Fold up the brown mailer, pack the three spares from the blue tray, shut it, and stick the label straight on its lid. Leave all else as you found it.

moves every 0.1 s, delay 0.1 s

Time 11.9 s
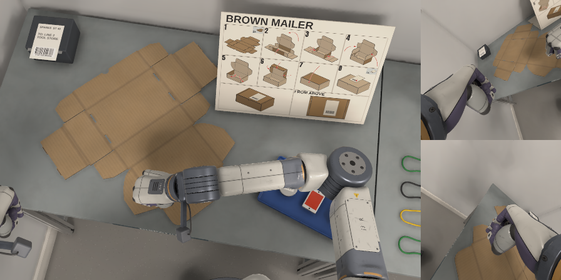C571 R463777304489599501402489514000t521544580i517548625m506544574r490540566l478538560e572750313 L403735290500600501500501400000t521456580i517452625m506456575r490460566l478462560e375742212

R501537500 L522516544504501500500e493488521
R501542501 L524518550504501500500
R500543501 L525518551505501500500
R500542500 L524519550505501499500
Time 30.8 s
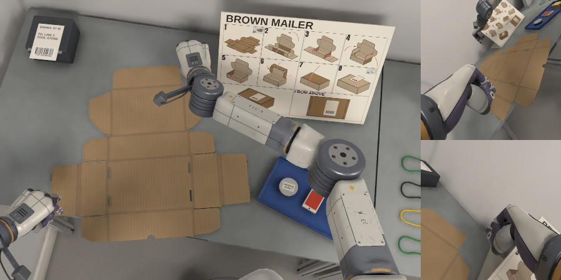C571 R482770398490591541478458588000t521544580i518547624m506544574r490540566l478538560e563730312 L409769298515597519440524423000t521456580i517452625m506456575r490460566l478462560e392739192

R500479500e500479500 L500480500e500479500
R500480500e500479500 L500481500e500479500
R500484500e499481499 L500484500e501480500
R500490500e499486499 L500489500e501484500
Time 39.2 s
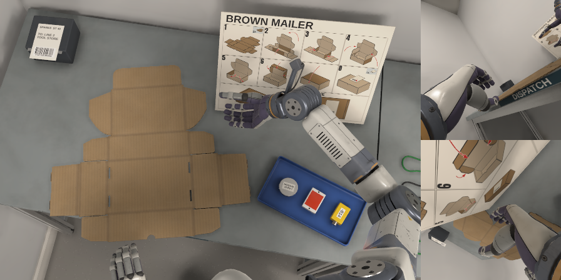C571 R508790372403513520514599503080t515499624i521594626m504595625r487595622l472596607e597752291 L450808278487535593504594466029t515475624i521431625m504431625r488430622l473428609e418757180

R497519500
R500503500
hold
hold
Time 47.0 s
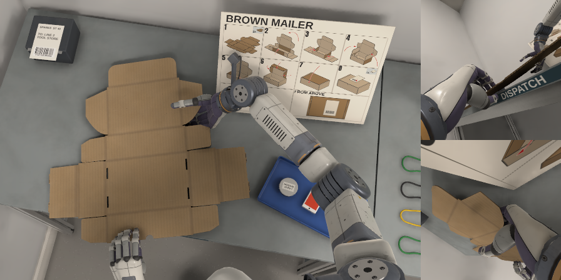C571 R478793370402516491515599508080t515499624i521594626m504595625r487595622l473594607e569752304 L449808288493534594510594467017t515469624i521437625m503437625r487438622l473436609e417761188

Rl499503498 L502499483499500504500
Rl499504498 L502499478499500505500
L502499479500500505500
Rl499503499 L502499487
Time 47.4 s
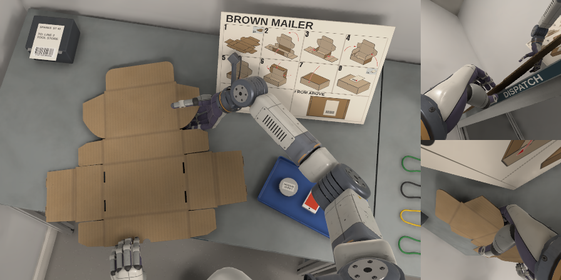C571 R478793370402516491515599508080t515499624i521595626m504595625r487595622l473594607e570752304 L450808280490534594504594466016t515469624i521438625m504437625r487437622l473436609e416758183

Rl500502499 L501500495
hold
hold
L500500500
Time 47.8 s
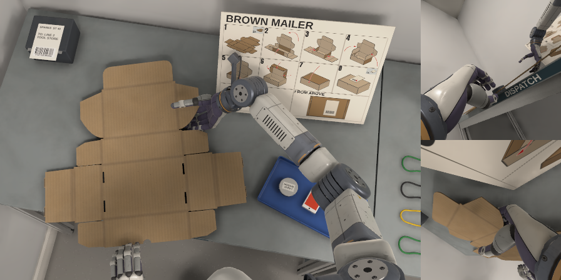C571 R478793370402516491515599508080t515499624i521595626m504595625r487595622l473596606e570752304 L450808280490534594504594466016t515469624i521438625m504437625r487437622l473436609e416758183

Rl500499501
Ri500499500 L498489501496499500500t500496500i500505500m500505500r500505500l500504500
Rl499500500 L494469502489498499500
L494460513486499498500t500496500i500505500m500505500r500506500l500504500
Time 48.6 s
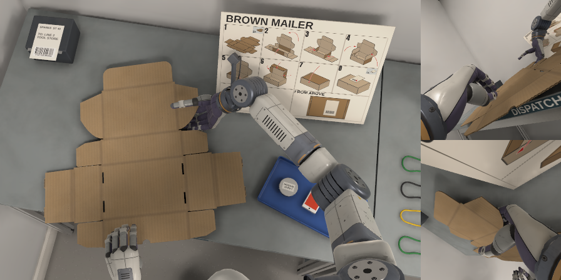C571 R478793370402516491515599508080t515499624i521595625m504595625r487595622l472596607e570752304 L451795298490553584506585448000t516461624i521448626m504447625r487449622l472444609e412755182

L506498553495500499500t499496500l500504500
L505506547496500500500t500499500m500501500
L502520536t501490497i499507498m501503499
L500526522t503478490i498513494m501506497
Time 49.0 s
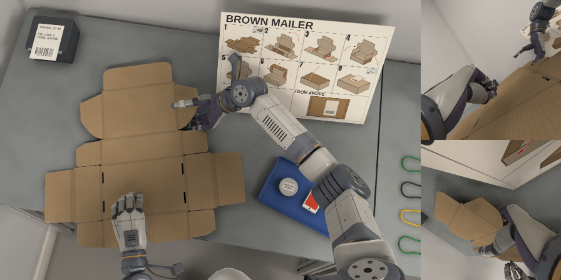C571 R478793370402516491515599508080t515499624i521595625m504595625r487595622l472596607e570752304 L452798314490557582507582444000t515459624i521449626m504450625r487449622l472447609e419763193

Ri500499500 L499522510t503475488i498515493m501507496
L500516502t502485494i499510496m500504498
L500514499t502495498i502506498m500501500
L500513499t501500499i503503499m499500500
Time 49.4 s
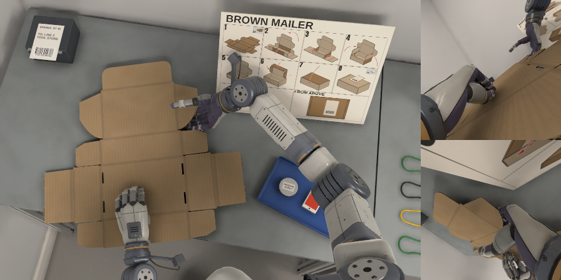C571 R478793370402516491515599508080t515499624i521594625m504595625r487595622l473596606e570752304 L452805316490556582507583444000t514455623i521448626m504450625r487449622l472447609e420765198

L500514500499500500500t501501500
L501516500
L501517499t502490496i499510496m501504498
L500516499t504480489i498518492m501508496
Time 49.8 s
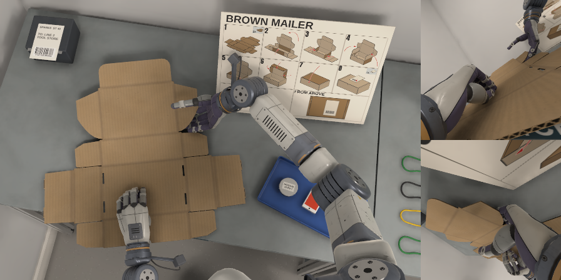C571 R478793370402516491515599509080t515499624i521594625m504595625r487598622l473596607e570752304 L452809316490556582507583444000t514449620i522445627m503448626r487449622l472447609e421766199

Ri501500500r500496500 Lt504478486i498522490m501511495
Rm500499500 Lt504483490i498521491m501511495r500504500l500504500
Rr500495500 Lt504488493i500518493m502510496
Rr500495500 Lt504493497i500515495m502508497r501504498
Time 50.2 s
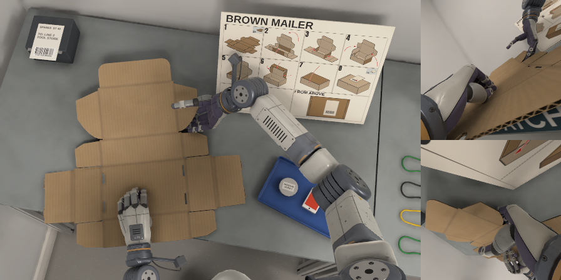C571 R478793370402515491515599509080t515499624i522594625m504595625r487597621l473596607e569752304 L452809316490556582506583444000t514448619i524449626m502447626r487450623l472450609e421766200

R499500501500500501500t500494500i500506500m500504500r500501500l499504498 Lt502498500i497509497m502507498r501504498
R499497497505498505500t500488499i500513498m500512500r500505501l499508496 L500512500t500506503i494504498m501504498
R498493492510495510500i499512498r500505501l500506497 Lt501507503i496505498m501504498r501502499
R497491489512493514500i499507498r500504500l500505497 Lm501505498
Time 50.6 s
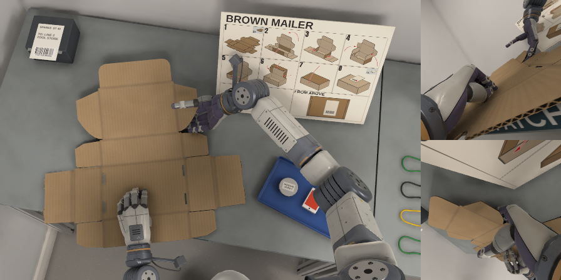C571 R478791368401510489508598516096t515489623i522607623m504605625r488604622l473602604e571754302 L452809316489555583506583445000t514446619i522448626m503447626r487450622l472451609e421766200

R496492488513493515500i499502499m500501500r500505500l499505497
R494491487513494515500l498504498 Lt502506503r500502499
R493491486513494515500i500498500l497504498
R494488482514492513500i500496501m500495501l496503498
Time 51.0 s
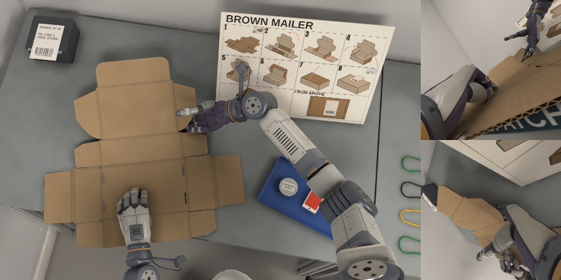C571 R478786363402492480485592536096t515487623i521609622m504610624r488611621l474606601e574758295 L452809316489556582506583445000t514446619i522448626m503446626r487450622l472451609e421766200

R496487479516491510500i500494502m500494501r500496501
R498486476517490507500i500493502m500493501r500495502l495501499e512506486
R499488474517490506500i500492503r500495502e513505486
R500491473516490505500i500492502m499495501r499495501l494503499
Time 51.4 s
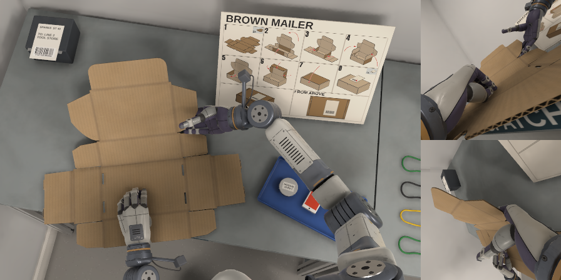C571 R479781356406492467474580554096t515487623i521603624m505607625r488609622l475604602e578761290 L452809316489556582506583445000t514446619i522448626m503446626r487450622l472451609e421766200

R500495474516490504500i500492502r499495501l493503499
R500499473517490502500i500493502m499497501
R500502473517490501500i500494502r499496501l493502499
R500504472517490500500i499494501l493502499
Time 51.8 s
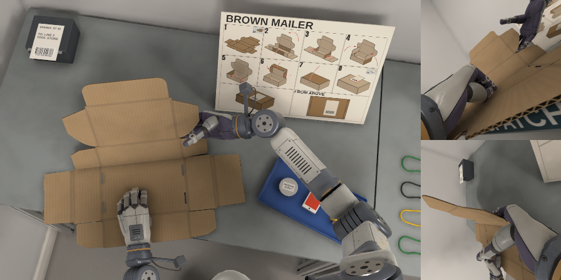C571 R480778345411501454464561570096t515488623i521596627m504603626r488606622l474605602e583762285 L452809316489556582506583445000t514446619i522448626m503446626r487450622l472451609e421766200

R500507472516490500500i499495501m500500501l492502499
R500509472516491499500m500501500
R500512473517491498500i499496501m500503499r498498501
R500515474517492497500i499498500
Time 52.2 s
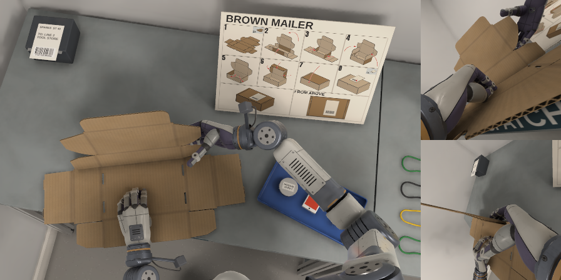C571 R481779335417516447457541580096t515487623i521594627m504605625r488606622l474604602e587763280 L452809316489555583506583445000t514446619i522448626m503446626r487450622l472451609e421766200

R500517475517493497500i499499500l491503498
R501518475516494497500i499500500r498498500
R501519476516495496500i499499500r498498500
R500520477517496496500i499500500
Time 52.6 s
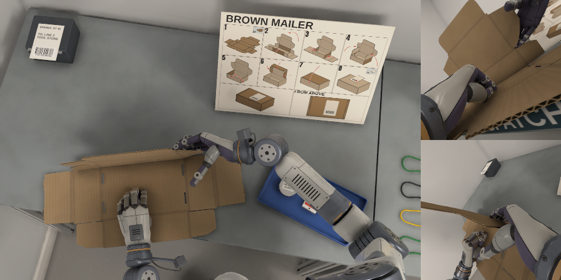C571 R482782327421532448453523586096t515487623i521595627m504606625r487606621l472604603e591764274 L452809316489555583506583445000t514446619i522448626m503446626r487450622l472451609e421766200

R500520479517497497500
R500515481518498499500i500506499r499499501l502501499
R501515482518498499500i501509498l505500500
R500513487514499499500i501508498r499498501
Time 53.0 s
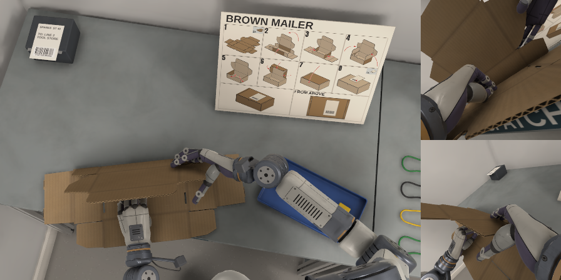C571 R483789319423547457452501588096t515487623i520601626m504606625r487608621l470603603e594765266 L452809316489556582506583445000t514446619i522448626m503446626r487450622l472451609e421766200

R500511490510499499500i501505498l502501499
R499510493508500499500
R499510494508500499500r500496501
R499510494508500499500
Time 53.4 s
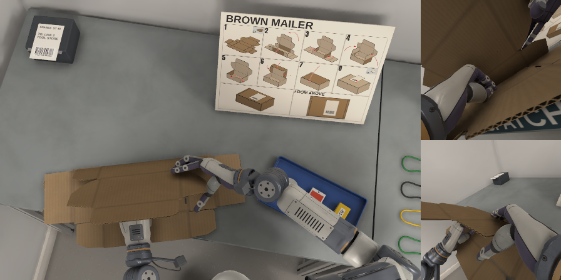C571 R483793316424554465452488587096t515487623i521602625m504606625r487608621l473602603e596765262 L452809316489556582506583445000t514446619i522448626m503446626r487450622l472451609e421766200

R499508496506500499500r500495501
R498499505493500500500t501501500
R497490516480500500500l499503498
R497483524471500501500r500495502l498503498
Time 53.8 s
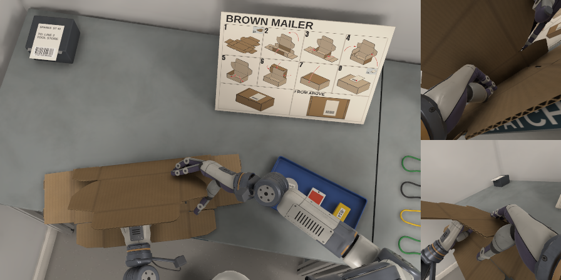C571 R483791318423549459452498587096t516488623i521602626m504606625r487606622l473602603e595765263 L452809316489556582506583445000t514446619i522448626m503446626r487450622l472451609e421766200

R497482527470500501500
R497484528470502503500l499503498
R496486530471504503500t499499500r500499500
R497488530472505504500
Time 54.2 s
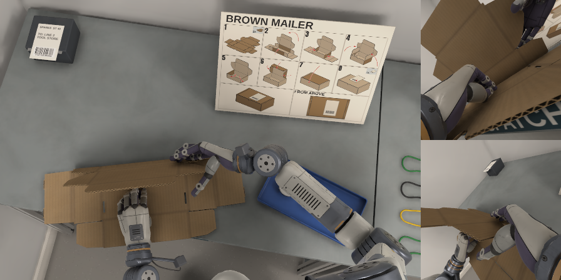C571 R482783329420526446454531583096t515487623i521602626m504606625r488604622l472602604e590764274 L452809316489556582506583445000t514446619i522448626m503446626r487450622l472451609e421766200

R498490529474506503500r500501500
R501493528477507503500
R507495526480507502500r500501500l499502499
R524498521486505501500r500501499
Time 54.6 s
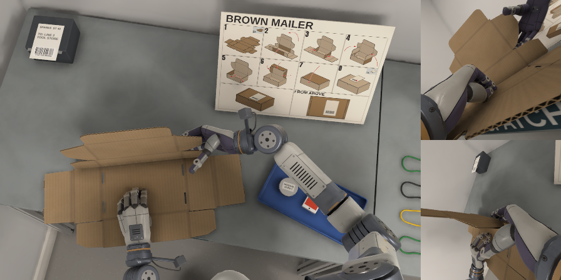C571 R483779339415506448459553574096t515487623i521602626m504606625r488606622l472603603e586763280 L452809316489556582506583445000t514446619i522448626m503446626r487450622l472451609e421766200

R542499516492503500500l499503498
R555499511
R556493508r500501500
R548478506l500502499
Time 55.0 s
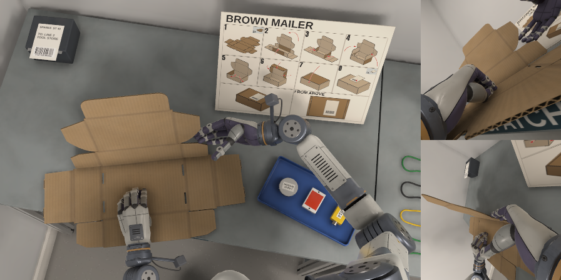C571 R502778342414504450460557572096t515487623i521602626m504606625r488607621l472602603e597760278 L452809316489556582506583445000t514446619i522448626m503446626r487450622l472451609e421766200

R535465505
R519472504
R506489503
hold
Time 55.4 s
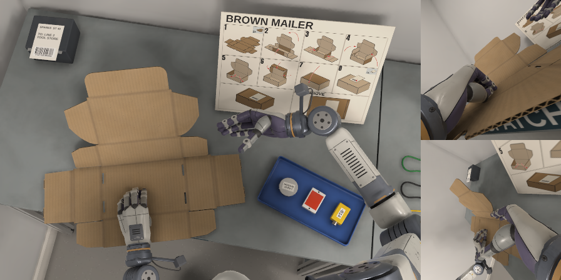C571 R512768343414504449460556572096t515487623i521602626m504606625r488607621l472604602e605755278 L452809316489556582506583445000t514446619i522448626m503446626r487450622l472451609e421766200

hold
hold
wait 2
R498502503
hold
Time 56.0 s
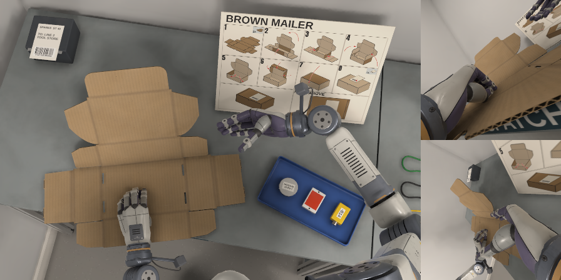C571 R511768343414504449460556572096t515487623i521602626m504606625r488607621l472604602e604755278 L452809316489556582506583445000t514446619i522448626m503446626r487450622l472451609e421766200

R499502503
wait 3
Rt503502501i500506498
Rt527518503i501512496m500506500r500501500
Rt554548493i503527485m500518496r499511496l498503498
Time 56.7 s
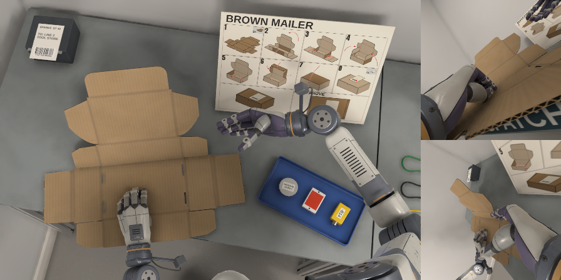C571 R511768344414504449460556572096t517489623i521605625m504607625r488607621l472604602e604755278 L452809316489556582506583445000t514446619i522448626m503446626r487450622l472451609e421766200

Rt555575473i505532478m501533488r497524488l494507495
Rt523587456i505528478m501533484r496528483l491514489
Rt490569459i503515486m501526482l490516486
Rt479539476i501507493m500512489r498510492l494511489
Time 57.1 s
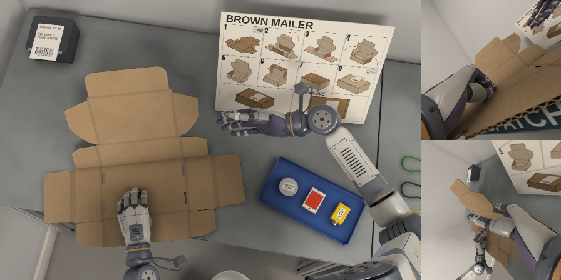C571 R511768344414504449460556572041t573587584i526638603m505647609r484637606l464617593e604755278 L452809316489556582506583445000t514446619i522448626m503446626r487450622l472451609e421766200

Rt490512492i500501499m500506494r499505495l497505494 Lt501507502i499506498
Rt494501503i501499501m500486511r499498502
Rt492492512i502488510m500430522r502458519l501484511 Li500506498
Rt484485516i503481514m501394489r506410502l509442513 Lt500507501i500505498
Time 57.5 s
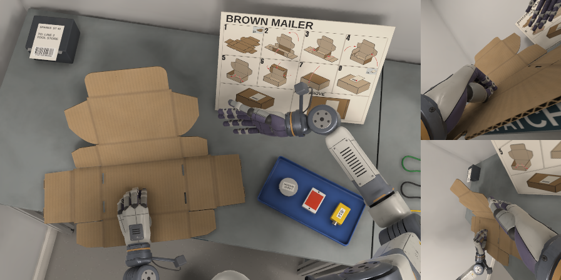C571 R511768344414504449460556572025t560599579i527638603m505641613r483637605l461619590e604755278 L452809316489556582506583445000t514447619i523448626m503447626r487450622l472451609e421766200

Rt478483512i502476515m501414449r507407456l516420483
Rt480487506m501462442r504446439l513441454 Lt499508501i499504499
Rt488492503i500490505r501488458l510478458 Li499503499
Rt496497500m500500491
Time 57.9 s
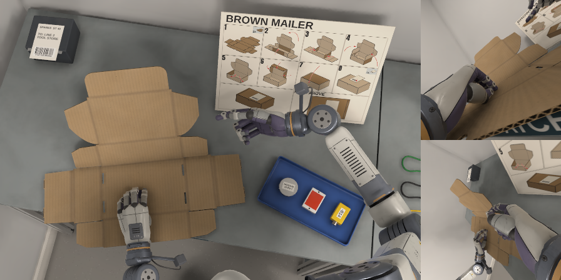C571 R511768344414504449460556572000t535581594i529613620m505540570r490536566l477536567e604755278 L452809317489557582507582444000t514447618i524450626m503448626r487451622l472451609e421766200

Rt500498500m500500497r500501496l501500494 Lt498508502i500502500
R498501501504498499500 L500504497t498509502i500501500m501503499l500499501
R495503498513492498500 L500483494t497517503i501494502m500496500r500496500l498493501
R493504494523486497500l500500498 L499468485500500499500t497527503i501483503m500489500r499483501l499483501
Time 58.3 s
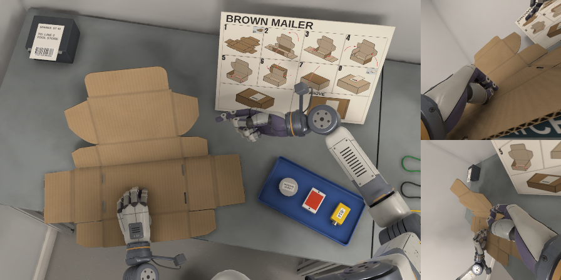C571 R511769344415506448459554574000t533578594i529610621m505540564r490538559l478536556e604755279 L452809316490558581507581442000t515449618i525449626m504449625r487451622l472450609e420765198

R493504491527483496500t499500500 L497467468500500499500t496529503i502478504m500484501r499481500l500479500
R494504489529482495500l500501499 L495482449498500500500t499518501i500483502m500488499r501486500l502485499
R493503490529483495500 L494492440497500500500t501508501i499495499m500491499r501492499
R493504490528483496500 L494496440497499500500t502502502i499496498m500495500r501496500l501497500e484470459
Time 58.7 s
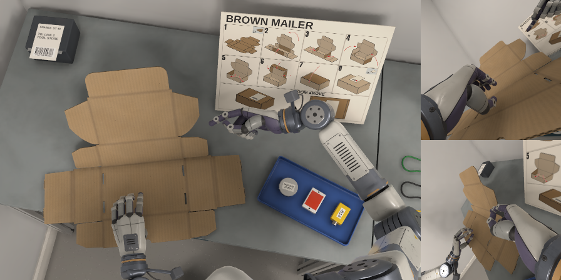C571 R509771340430533437444528578000t532578594i529610621m505540564r490538559l478537555e602755283 L451799302490560579507580440030t511478621i525431629m504434625r487432622l472430609e414757183

R492505490528483496500 L494499441497499499500t502500502i498497498l500498500e485469463
R493505490528483496500 L494508451497499499500i498497498
R493505488528483496500 L495527473498500500500t501499501
R493505489528483496500 L496537493499500500500t501499501
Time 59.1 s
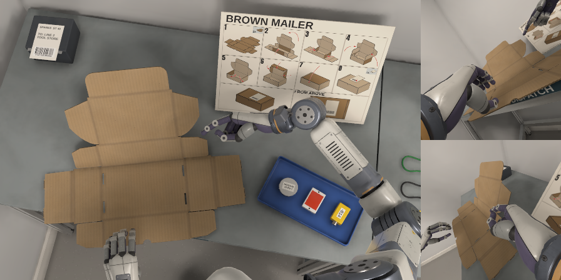C571 R506774335449564442425501567000t532578594i529610621m505540564r490538559l478537555e601754285 L448802280490564576509577437034t513479623i522429626m504430625r488430622l472427609e409748173

R493505489528483495500 L498527502t501499501i499500500
R493505489528483495500
R494505487528483496500 Lt501499501i499501499
R494506486527483496500
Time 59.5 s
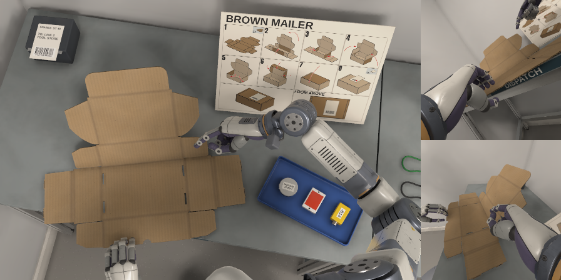C571 R504777331466586462412484544000t532578594i529610621m505540564r490538559l478537555e601753286 L447809280490564576509577437033t514478624i521430626m504430625r488430622l472427609e411751175

R494506486527483496500
R492509487527483496500
R489515488526482495500 L500501501
R483525491522483495500
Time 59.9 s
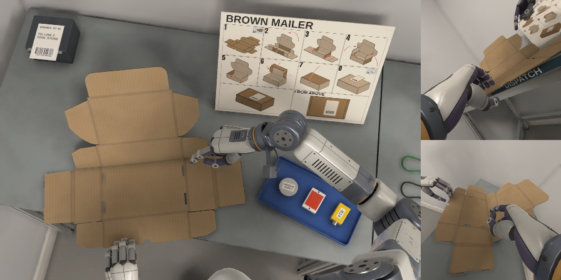C571 R502781327478597489403479514000t532578594i529610621m505540564r490538559l478537555e602753285 L448809280490564576509577437032t515477625i521430625m504430625r488430622l472427609e411751175

R476537497514486494500
R472546502507489494500
R470549505502491494500
R474544505500493495500
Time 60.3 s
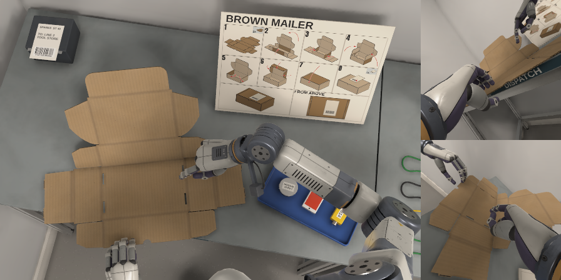C571 R492798328487599500401486495000t532578594i529610621m505540564r490538559l478537555e590757288 L448809280490564576509577437032t515477625i521430625m504430625r488430622l472427609e411751175

R483534503500495497500
R492524501
R498517500
R500515500
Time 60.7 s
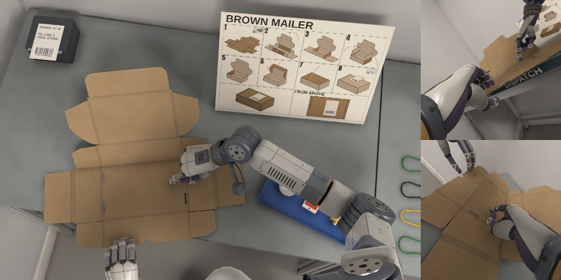C571 R487809328489599499401489490000t532578594i529610621m505540564r490538559l478537555e583760289 L447809280490564576509577437032t515477625i521430625m504430625r488430622l472427609e411751175

R501514500
R501514500500500499500i499499500
hold
R500511499i498495502
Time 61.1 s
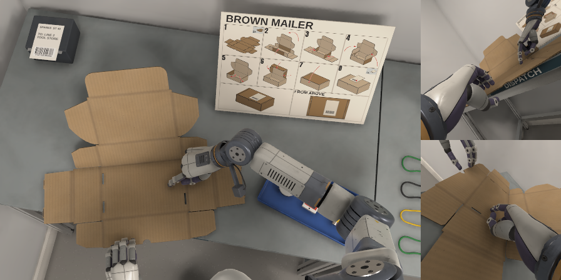C571 R487811329487599499401486490000t532578594i530615619m505540564r490538559l478537555e583760289 L448809280490564576509577437032t515477625i521430625m504430625r488430622l472427609e411751175

Ri498496502
Ri498493503
Ri498492504
Ri498491504
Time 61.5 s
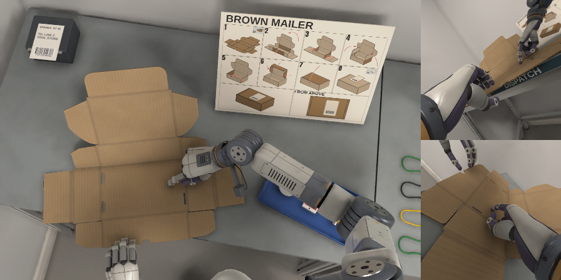C571 R487812329485599499402485490000t532578594i530614619m505540564r490538559l478537555e583760288 L448809280490564576509577437032t515477625i521430625m504430625r488430622l472427609e411751175

Ri498493503
Ri497491504 L498501502
Ri497491504
Ri497490504
Ri497489504
hold
Ri497488504
Ri497487504 L497501509
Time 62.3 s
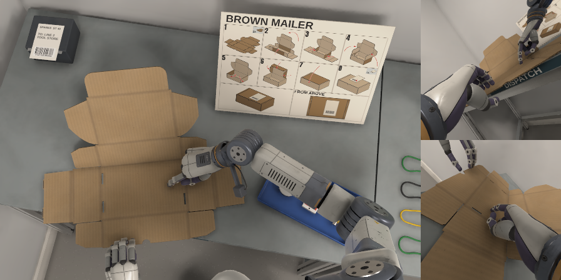C571 R487811329485599498402485490000t532578594i529613620m505540564r490538559l478537555e583760288 L447809280490564576509577437032t515477625i521430625m504430625r488430622l472427609e411751175

L495501520
Ri498487505 L494499527
Ri498486505 L494497526499500500500
L496491518498500500500
